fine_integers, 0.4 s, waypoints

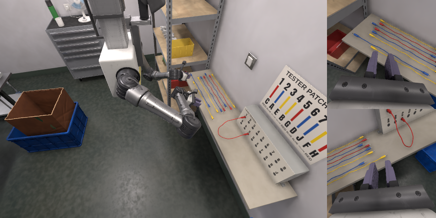R 480 -132 172, 86 -19 -47, -21 -98 0, 20. L 460 182 173, 75 46 -48, 53 -85 0, 21. Base. Camera 194 -846 1004, 3 64 -77, 100 -8 -3
48037,-13163,17195,25889,-2720,15494,1973,46006,18217,17320,-23897,-6772,-14190,2054,0,0,0

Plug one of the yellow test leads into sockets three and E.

48211,-13092,17267,25892,-2719,15523,1973,46200,18285,17400,-23857,-6781,-14208,2054,-4398,-572,892
